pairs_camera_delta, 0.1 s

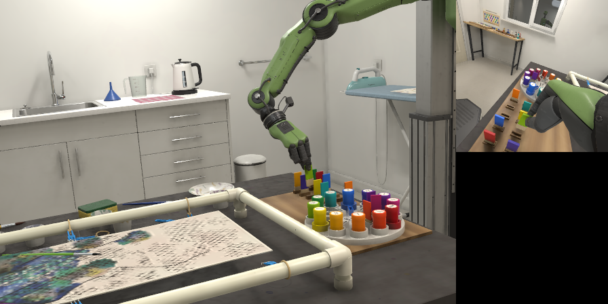R 214 38 1413, 36 90 26, 36 12 -93, 0, tips 15 38 124, 17 52 126, 6 43 68, -10 41 60. Base. Camera 450, -7 -98 -21

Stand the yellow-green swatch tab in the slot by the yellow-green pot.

position x=-4 y=-18 z=-43 rotation rx=+3.7 ry=+1.7 rz=-3.3 thumb thumb_x=+1 thumb_y=+6 thumb_z=-2 index index_x=+1 index_y=-6 index_z=-2 middle middle_x=+0 middle_y=+1 middle_z=-2 ring ring_x=+0 ring_y=+0 ring_z=-1 | base forward=+0 left=+0 turn_left=+0.0
